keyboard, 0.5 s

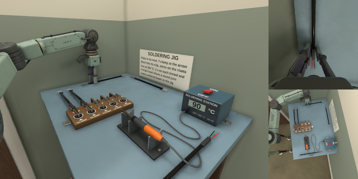R -240 263 786, -2 100 3, 65 4 -76, 16. Base. Camera 283, 0 38 92, 100 0 0

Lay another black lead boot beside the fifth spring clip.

> x16
